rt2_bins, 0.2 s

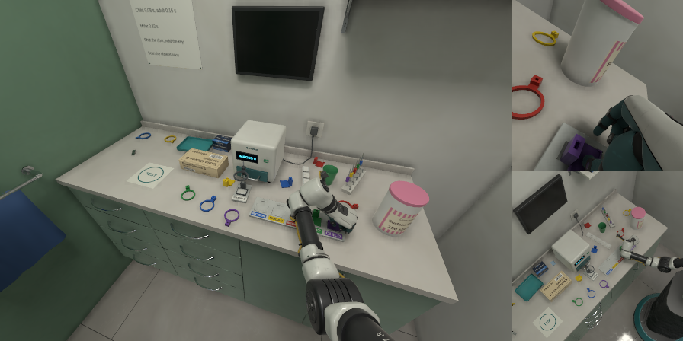R 521 -329 32, 11 -13 -99, -33 -94 9, 16, tips 15 25 124, 15 69 126, 6 44 74, -10 40 66, -22 39 60. Base. Camera 74 -2 669, 77 -2 -63, -3 -100 0

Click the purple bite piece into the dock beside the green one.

0 128 127 142 128 128 128 206 128 127 128 128 128 128 128 128 128 128 128 128 128 128 128 128 128 128
